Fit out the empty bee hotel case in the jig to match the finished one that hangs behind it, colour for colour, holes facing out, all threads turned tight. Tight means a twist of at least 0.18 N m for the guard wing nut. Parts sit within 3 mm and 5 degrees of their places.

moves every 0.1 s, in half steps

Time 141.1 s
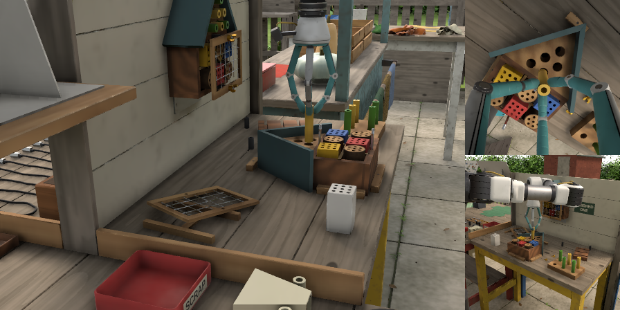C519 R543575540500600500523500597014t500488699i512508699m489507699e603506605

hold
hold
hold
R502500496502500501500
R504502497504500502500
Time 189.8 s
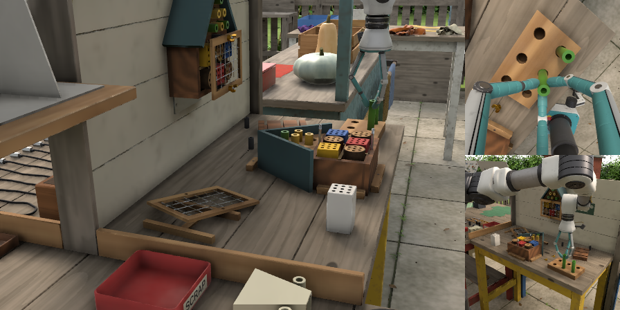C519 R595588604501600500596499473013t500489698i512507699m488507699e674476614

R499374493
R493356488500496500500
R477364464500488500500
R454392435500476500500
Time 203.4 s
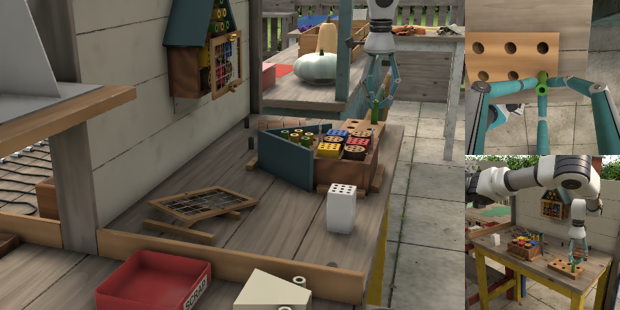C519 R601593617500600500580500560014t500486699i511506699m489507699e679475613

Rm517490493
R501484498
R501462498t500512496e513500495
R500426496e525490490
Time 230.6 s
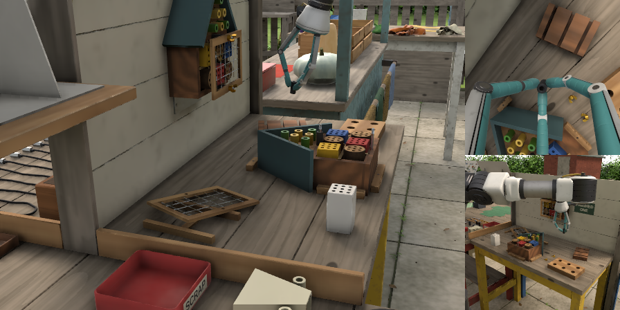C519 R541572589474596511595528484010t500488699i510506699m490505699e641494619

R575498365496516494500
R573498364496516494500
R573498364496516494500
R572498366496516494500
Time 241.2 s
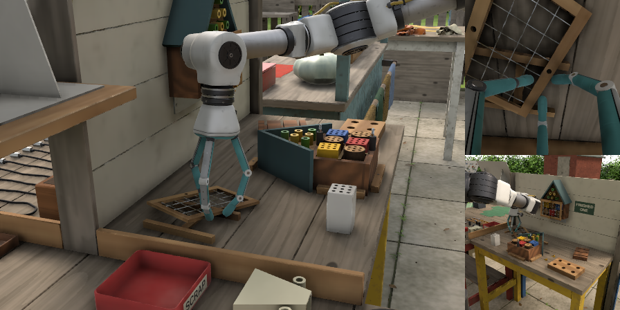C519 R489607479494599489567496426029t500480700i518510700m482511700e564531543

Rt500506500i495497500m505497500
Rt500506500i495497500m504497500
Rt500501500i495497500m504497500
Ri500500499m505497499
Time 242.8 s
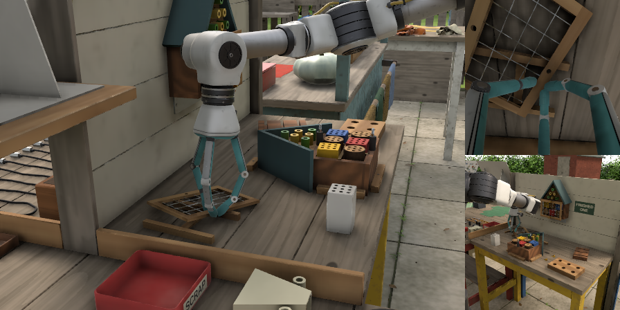C519 R489607479494599489567496426010t500484699i505507697m494507697e564531543

R504446497
R507408499i494482494m506482494
R515386505500498500500
R531376513500496500500t500523492i484488492m516489492
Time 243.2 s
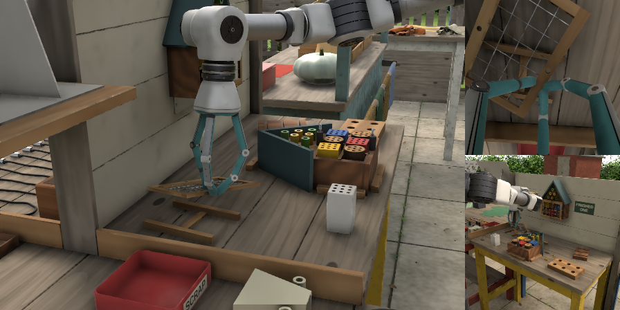C519 R490594479493599489567496426009t500482700i505505697m494505696e563527545

R553380524503492499500
R576398535504488500500
R596418545505484498500
R612444553505482498500
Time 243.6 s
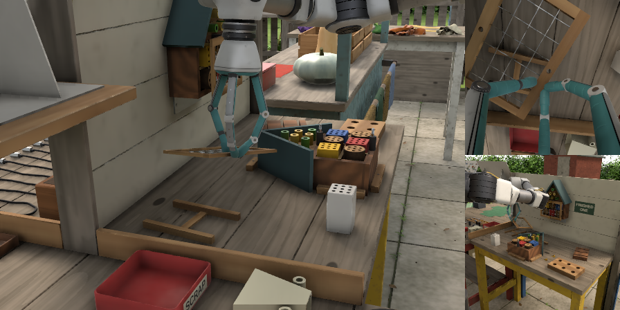C519 R501578485494599490572498430009t500484700i504507697m495507696e565521555

R621464557505482498500
R625480559507480499500
R627490560507480499500
R627496558508480497500
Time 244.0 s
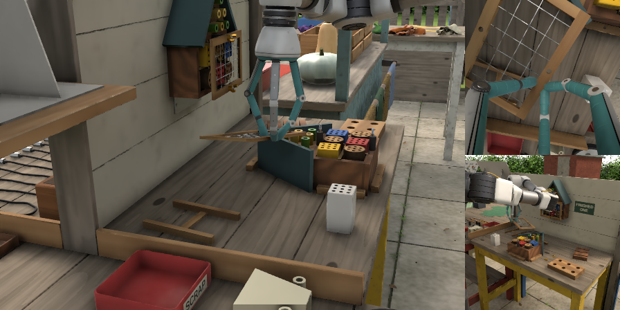C519 R520575494494600493579500438009t500484700i504507697m495507696e572521570

R629498559508480497500
R627498558508480497500
R627498558507480499500
R627498560507480499500
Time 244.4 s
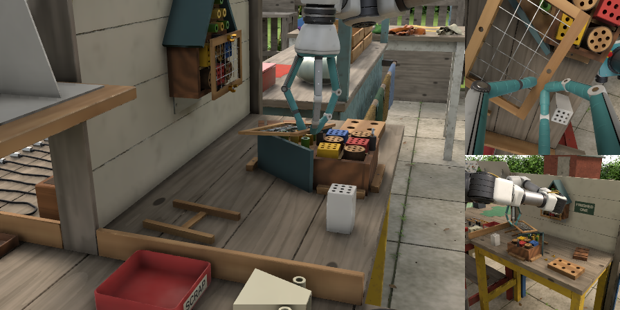C519 R538575503495600496584502446009t500484700i504507697m495507696e581521583

R627498560507480499500i485486492m515487492
R628500561506480496500
R627500560505482498500
R624504556505482498500
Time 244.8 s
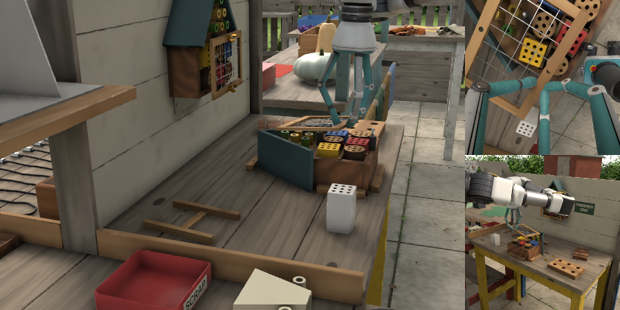C519 R560576514495600498590504456009t500484700i504507697m495507696e592520595

R617506553507482499500
R592514541505486498500
R565520527505490498500
R536518513
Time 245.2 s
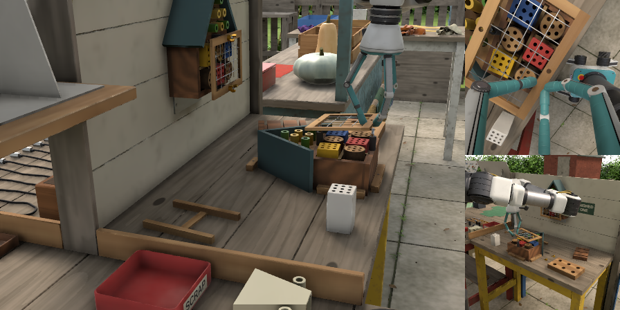C519 R573578520495600501593505463009t500484700i504507697m495507696e602518603

hold
hold
hold
hold
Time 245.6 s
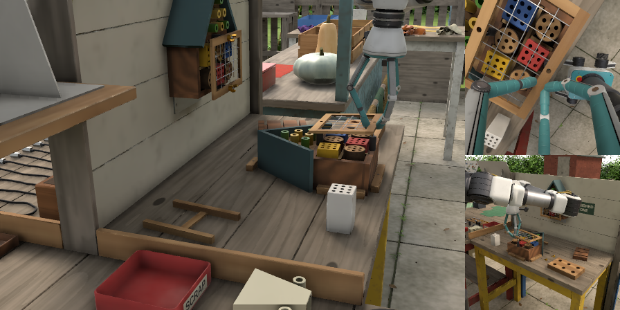C519 R575579521496600501593505464009t500484700i504507697m495507696e603518604

R504500497504498502500
R504506497511498505500
R504510495516496508500
R503512495514498507500
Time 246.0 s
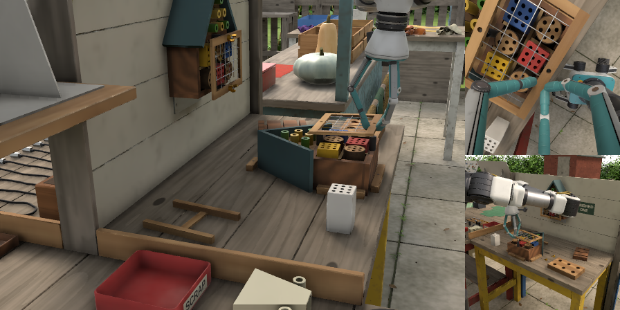C519 R575580521494600505593508465009t500484700i504507697m495507696e601519602

R503512495
R504512497
R504514497
R503514499
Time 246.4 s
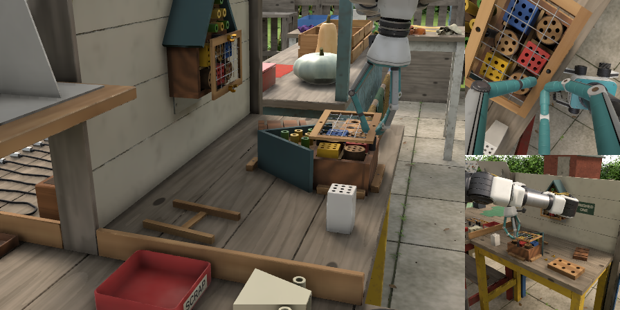C519 R575583521492599509593511466009t500484700i504507697m495507696e599520600

R503514499
R503514499
R504514497
R504514497
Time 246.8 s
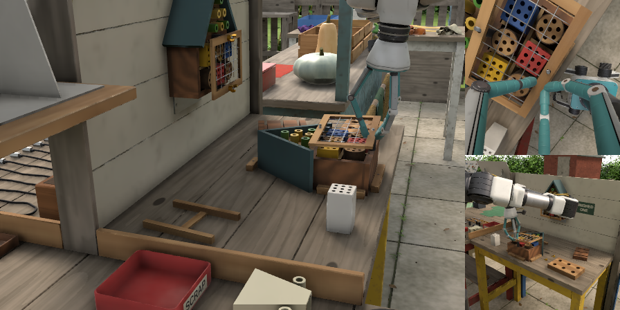C519 R575585521492599509593511466009t500484700i504507697m495507696e600521600

R504512497
hold
hold
hold
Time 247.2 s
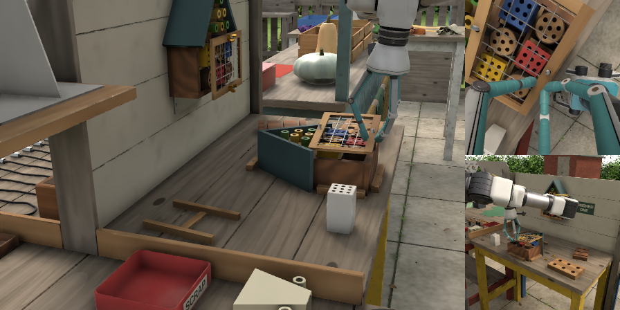C519 R575587521492599509593511466009t500484700i504507697m495507696e600522600

hold
R503482499501500503500
R503466499
R503456499
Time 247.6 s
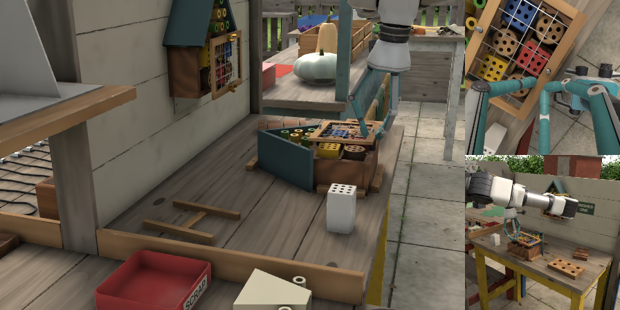C519 R575585521491599509593511466009t500484700i504507697m495507696e600521600

R504458497
R504470497
hold
hold
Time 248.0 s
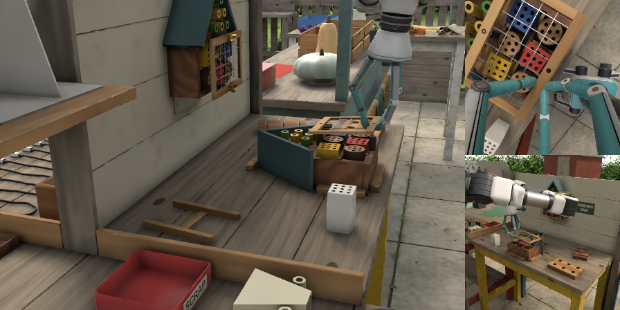C519 R575580521491599509593512466009t500483700i504506697m496506696e599520600

R504496497
hold
hold
R503500495509500504500
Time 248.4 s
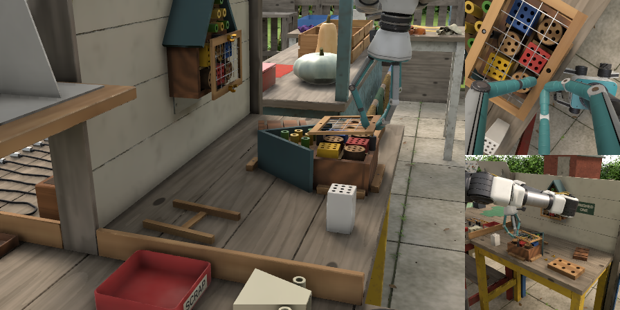C519 R575580522491599509593512466009t500483700i504506697m496506696e599520600

R503502490516502508500e468498480
R502502487520502510500e455494469
R502502487518502509500e460490469
R502500492513500506500
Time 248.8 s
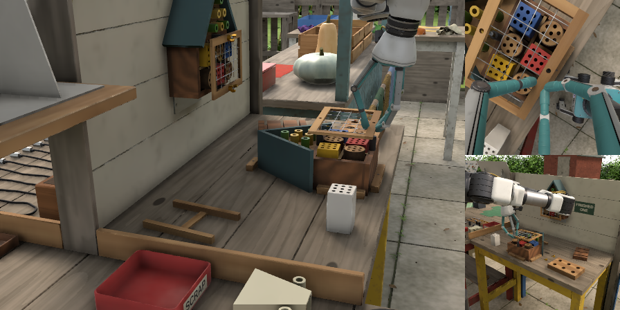C519 R574580521487597519592519466009t500484700i504507697m496507696e592520595

hold
hold
R503498499502500501500
hold
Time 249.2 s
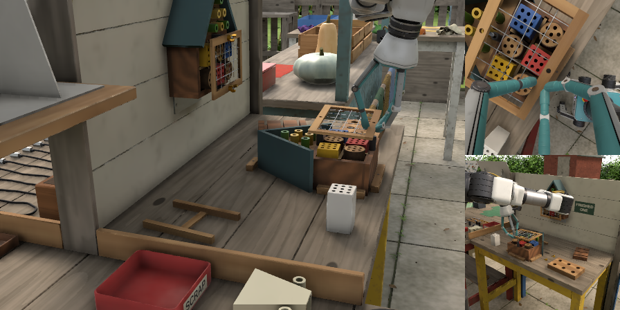C519 R574581521486597521592520467009t500484700i504507697m496507696e590519593

hold
hold
R501500498494502499500
R500502500487502498500
R499506502
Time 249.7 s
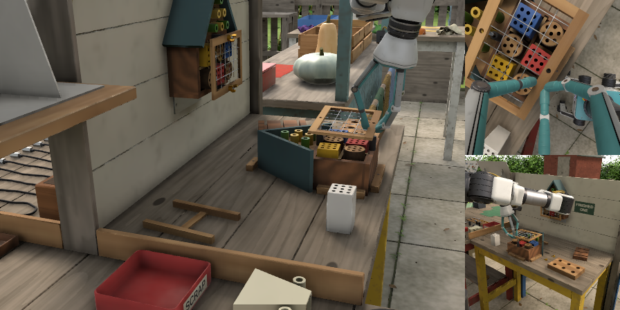C519 R574581521487597519592519466009t500484700i504507697m496507696e592519595

R502510501
R503512499
R502514496
R502512496
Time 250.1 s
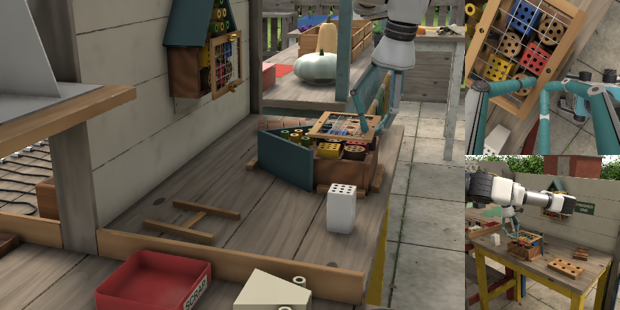C519 R574583521487598515592518465009t500484700i504507697m496507696e594519597

R502512496
R502512496
R504514497
R503514499
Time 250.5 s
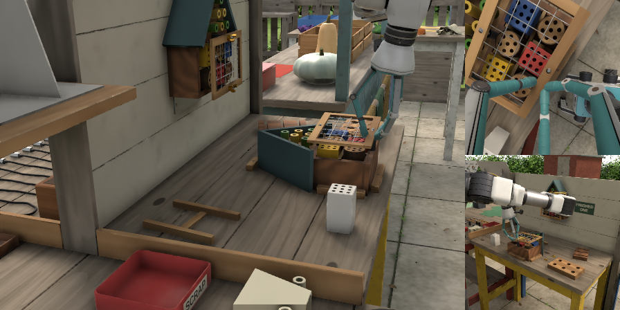C519 R574585521487598515592518465009t500484700i504507697m496507696e595520597

hold
hold
hold
hold
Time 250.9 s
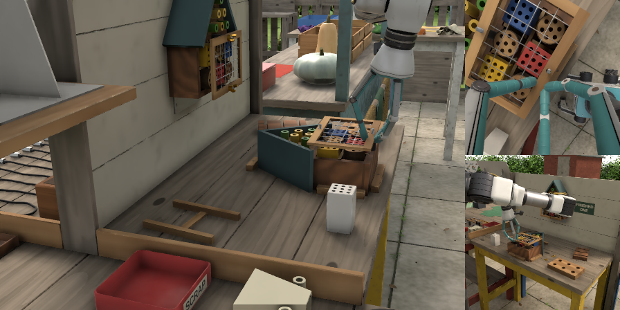C519 R574587521487598515592518465009t500484700i504507697m496507696e595521597

R502498496t500522492i486487492m514488493
Rt500515494i492491495m507492496
Rt500504498i505499500m495499501
Rt500496500i514504503m487504503
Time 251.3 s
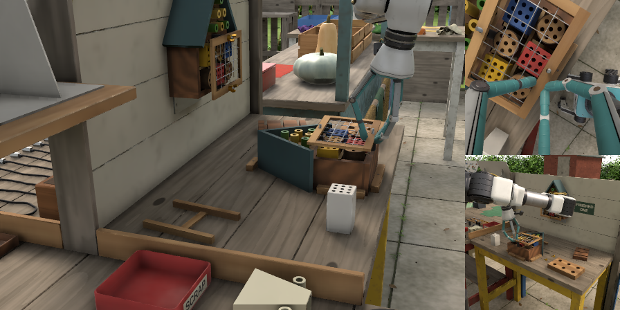C519 R574587521487598515592518465012t500483699i506508696m494508696e595521597

Rt500495500i515504503m485504503
Rt500495500i513504503m486503503
Rt500498500i504501501m495501501
Ri499500500m501500500
R504494497i498499500m502500500
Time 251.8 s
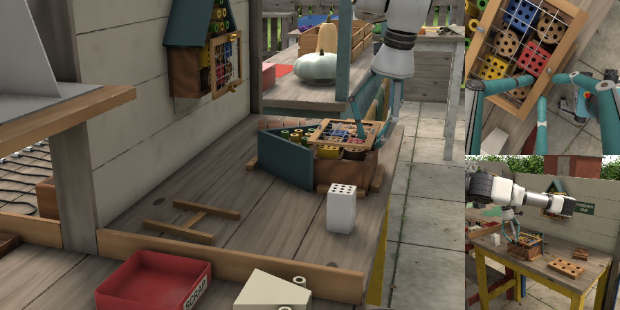C519 R574587521487598515592518465034t500478699i521511700m479511700e595521597

R504474495
R505452498500494500500
R505438518500466496500
R503440544502430492500
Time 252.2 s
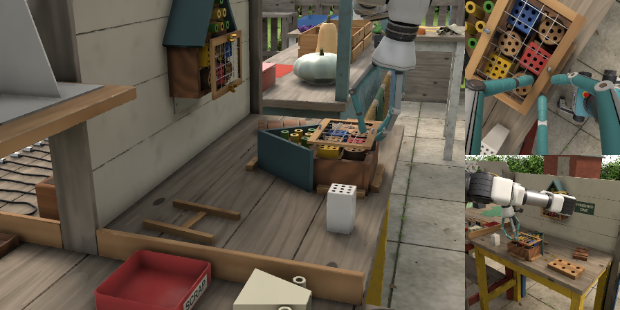C519 R574582521487598515593517469032t500478699i519511700m481511700e595519597

R500454569503398488500
R499472584505378489500
R495484591505368489500
R494492593506362487500
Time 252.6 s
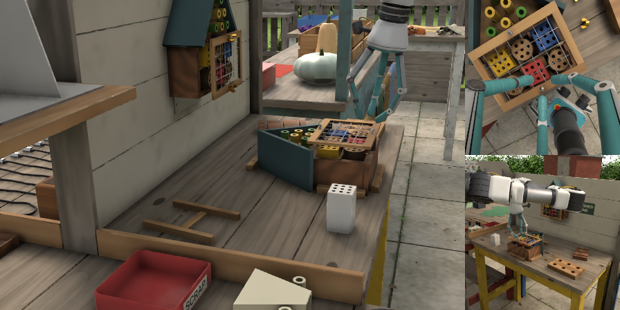C519 R574576531486599510598512517032t500478699i519511700m481511700e612509610

R494494595504360487500
R493496592504360487500
R493498592504360487500
R491500591505360489500
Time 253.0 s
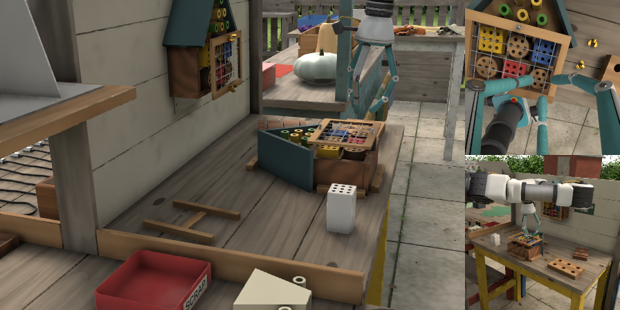C519 R573576547490599502553504585032t500478699i519511700m481511700e632501617

R490510593506360487500
R491526591506360487500
R492560585506370487500
R492594574503384488500
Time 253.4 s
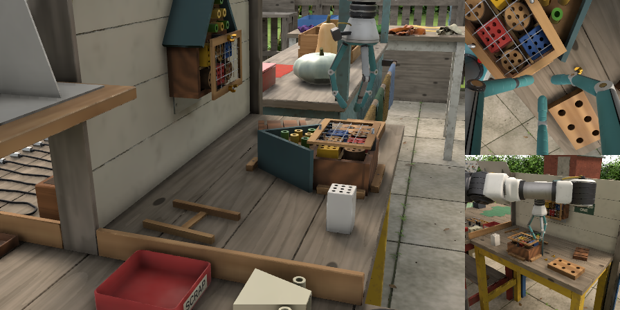C519 R572580561497600499482500598032t500478699i519511700m481511700e641497619

R497616552502418492500
R500622531502450496500
R504604511
R504580502
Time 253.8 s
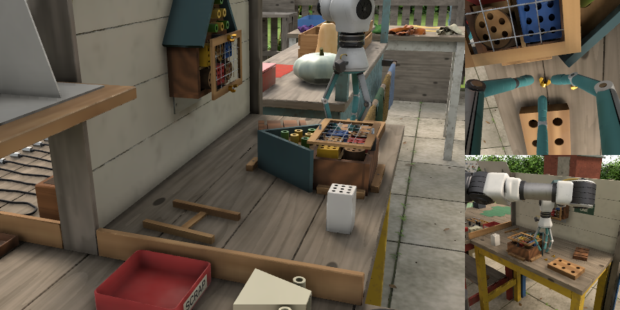C519 R571598569501600499448501586032t500478699i519511700m481511700e640499619

R504548497
hold
hold
hold
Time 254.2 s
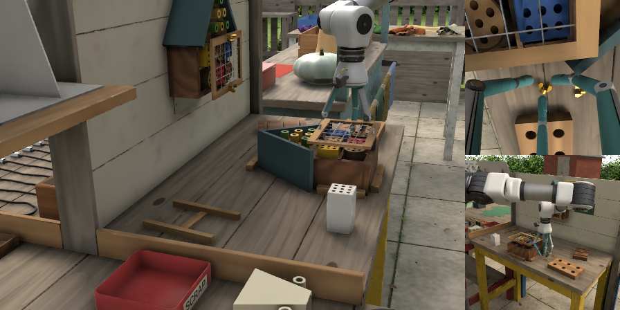C519 R571604569500600500447500585032t500478699i519511700m481511700e638501618

hold
R501504498500498500500i501500500
R501512498
R501520498
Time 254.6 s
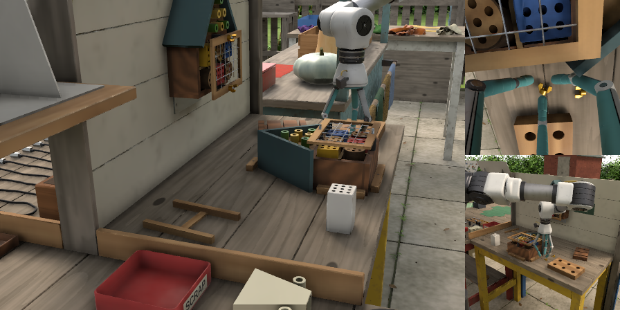C519 R571605569500600500447500585032t500478699i519511700m481511700e638501618

R501522498
R501516498
R503510499
R507504504
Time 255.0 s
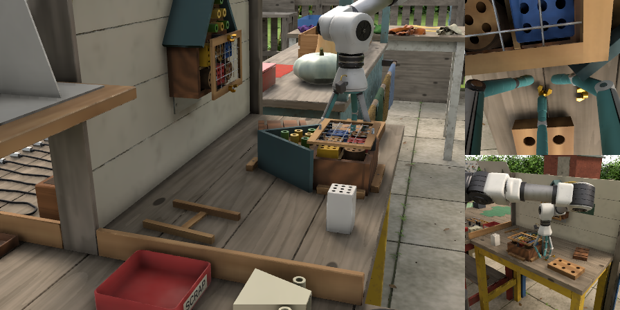C519 R571608569500600500447500585032t500478699i520511700m481510699e637502618

R511504505
R513504509m499502501
R515504510
R513504509m495503502
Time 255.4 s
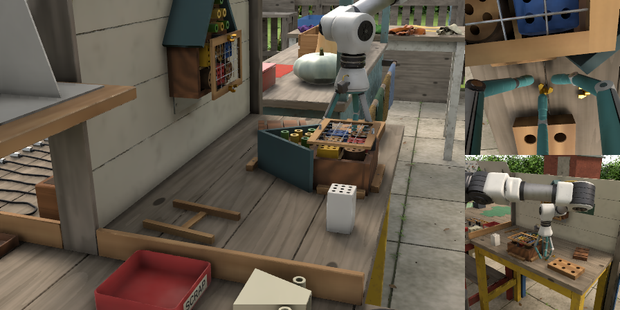C519 R573608570500600500447500585030t500478699i520511700m483510698e638501618

R511504505m494503502
R507500504m497502501
R506494501
R506486501m501500500
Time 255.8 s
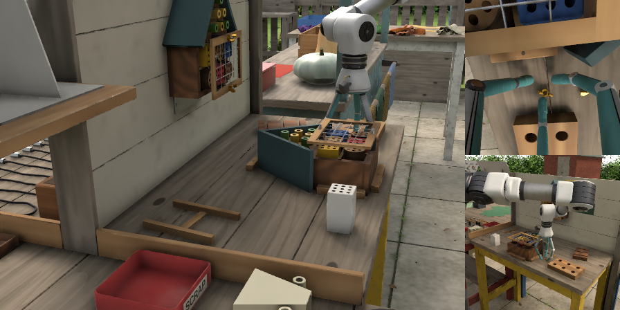C519 R574609571500600500447500585034t500478699i520511700m478513700e640500619

R504480500500502500500m502499499
R505480504500512500500m502498499
R505486507500526500500
R505490512500540500500m501499500
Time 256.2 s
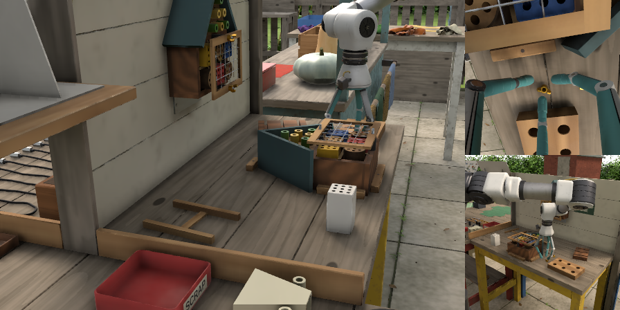C519 R574606572500600500453500588033t500478699i520511700m480511699e641499619

R507494512500546500500
R505494512502544501500
R506494510502538501500
R504496506502526501500
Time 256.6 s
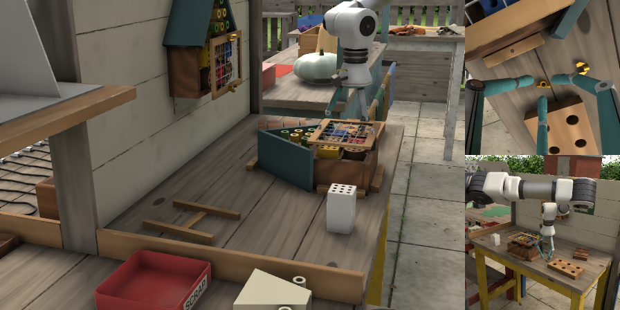C519 R575606574500600500475500597032t500478699i520511700m480511699e643497619

R503496504
Re511504501
hold
hold
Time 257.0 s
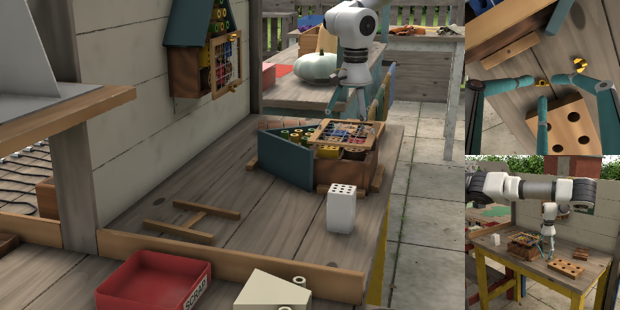C519 R575606575500600500479500598032t500478699i520511700m480511699e643497619

hold
hold
R504498497500512500500
R504498497500522500500
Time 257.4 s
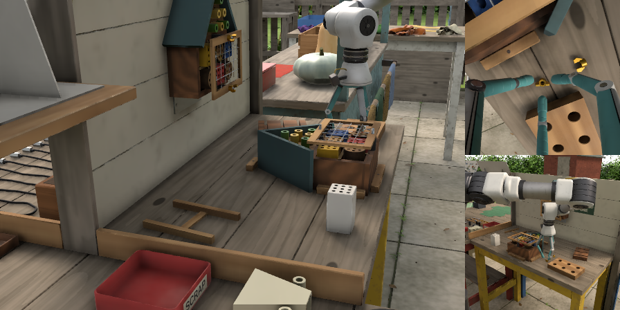C519 R575606575500600500480500598032t500478699i520511700m480511699e643497619

R504500497500534500500
R504500497500538500500
R503500499500540500500
R503498499500540500500
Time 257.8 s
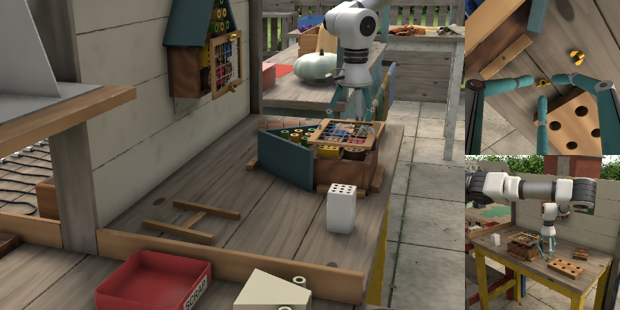C519 R575606575500600500501500600032t500478699i520511700m480511699e643497619

R503498499500540500500
R501498498500540500500
R502500496499538502500
R502500496499538502500
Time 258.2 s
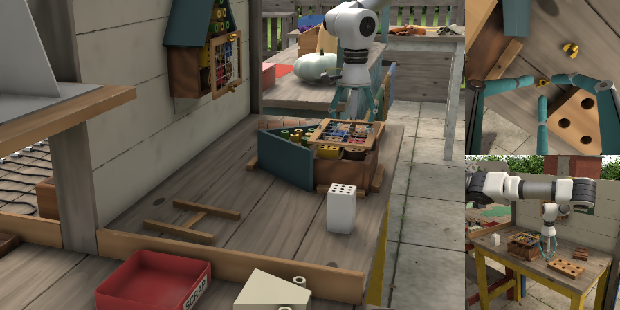C519 R575606575500600500520500598032t500478699i520511700m480511699e643497619

R504500497500538500500
R503500499500538500500
R503500499500536500500
R503502499500536500500
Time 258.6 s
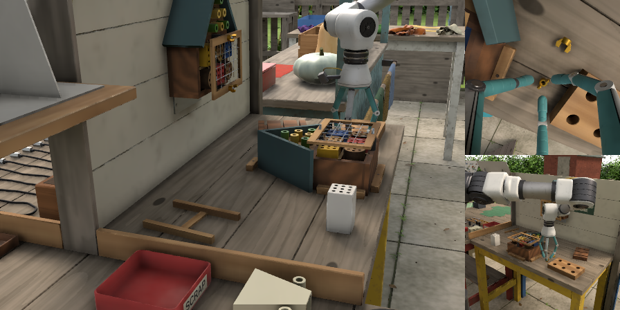C519 R575607575500600499542501591032t500478699i520511700m480511699e644497619

R504500497500536500500
R504502497500536500500
R504502497500534500500
R503502499500534500500
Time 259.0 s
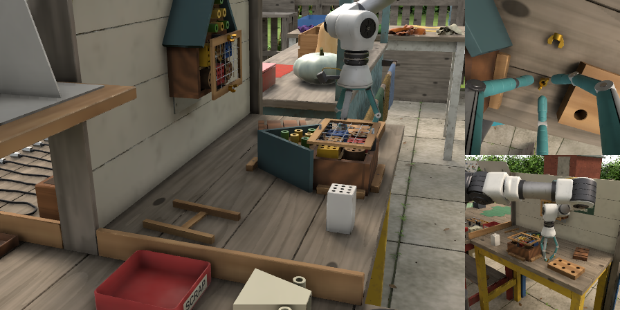C519 R575607575500600499558501581032t500478699i520511700m480511699e644497619

R503504499500532500500
R503506499500530500500
R502516496502522501500
R502524496502514501500
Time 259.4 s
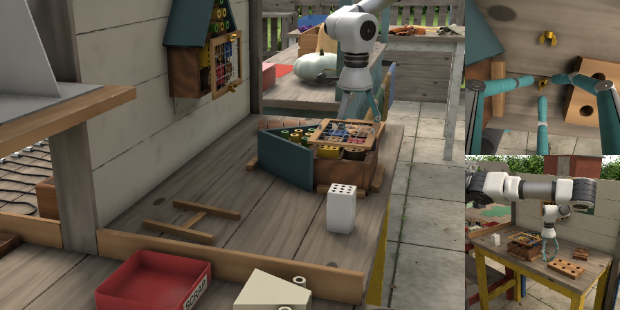C519 R576609575500600499569501572032t500478699i520511700m480511699e643497619

R502520496500508500500
R501512498500504500500
hold
Ri500501500
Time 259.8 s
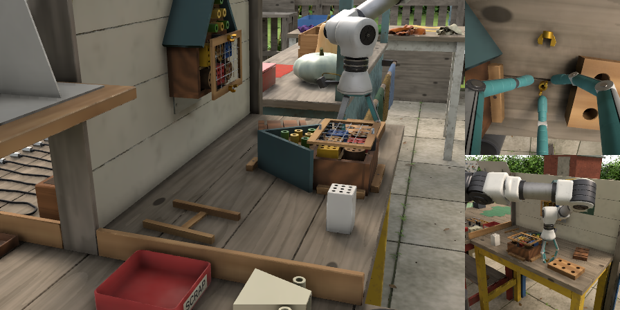C519 R575611575500600500572500570032t500478699i519511699m480511699e642498619

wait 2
Rt500505500i496498500m504498500
hold
Rt500505500i496498500m504498500
Rt500505500i496498500m504498500
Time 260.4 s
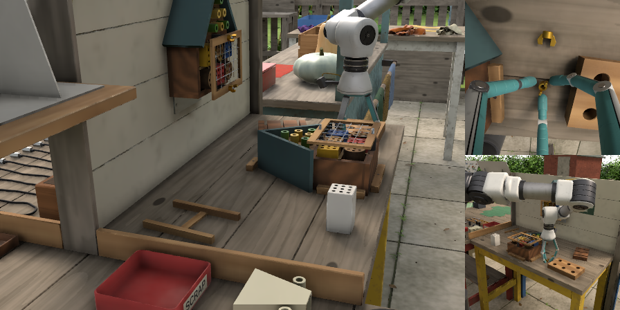C519 R575611575500600500572500570024t500483699i516509699m484509699e642498619

Ri496498500m504498500
Rt500505500i496498500m504498500
Rt500505500i496498500m504498500
Rt500505500i496498500m504498500
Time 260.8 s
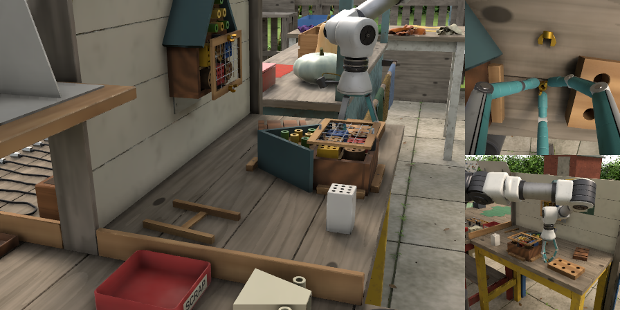C519 R575611575500600500572500570015t500488700i512507699m487508699e642498619

Rt500501500i499499500m501499500
Rt500505498i494496498m506496498
Rt500509496i489493495m511492495
Rt500511495i487492494m513491494
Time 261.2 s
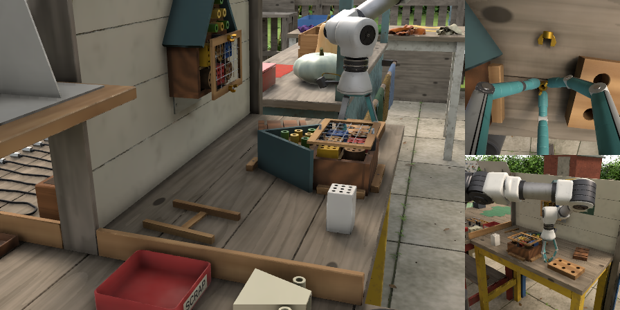C519 R575611575500600500572501570011t500489699i510507699m490507699e642498619

R504486497t500511496i489491495m510492496
R504462497
R502428496500498500500e530484503
R500394496500494500500e538480505
